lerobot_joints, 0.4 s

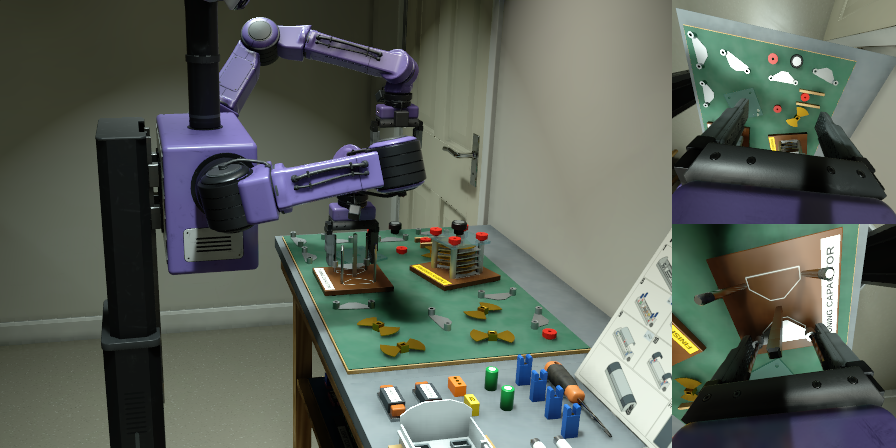R joints 103 13 76 108 -55 -90 31, 364 45 55, 0 0 -100, -100 2 0, 85. L joints 150 32 28 89 -14 -92 -40, 532 270 231, 0 0 -100, 100 -3 0, 94. Torso joints 733. Base. Camera -81 -1603 673, 23 93 -30, 97 -24 2
{"right_j1.pos": 102.7, "right_j2.pos": 12.5, "right_j3.pos": 75.6, "right_j4.pos": 108.4, "right_j5.pos": -55.0, "right_j6.pos": -89.6, "right_j7.pos": 31.0, "right_grip.pos": 90, "left_j1.pos": 149.6, "left_j2.pos": 31.5, "left_j3.pos": 28.0, "left_j4.pos": 89.5, "left_j5.pos": -13.6, "left_j6.pos": -91.8, "left_j7.pos": -40.4, "left_grip.pos": 100, "t1.pos": 732.7, "forward.pos": 0.0, "left.pos": 0.0, "turn_left.pos": 0.0}

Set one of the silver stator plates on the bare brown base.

{"right_j1.pos": 101.3, "right_j2.pos": 12.5, "right_j3.pos": 74.9, "right_j4.pos": 108.6, "right_j5.pos": -57.1, "right_j6.pos": -88.7, "right_j7.pos": 31.1, "right_grip.pos": 78, "left_j1.pos": 149.6, "left_j2.pos": 31.5, "left_j3.pos": 28.0, "left_j4.pos": 89.5, "left_j5.pos": -13.6, "left_j6.pos": -91.7, "left_j7.pos": -40.4, "left_grip.pos": 100, "t1.pos": 732.8, "forward.pos": 0.0, "left.pos": 0.0, "turn_left.pos": 0.0}
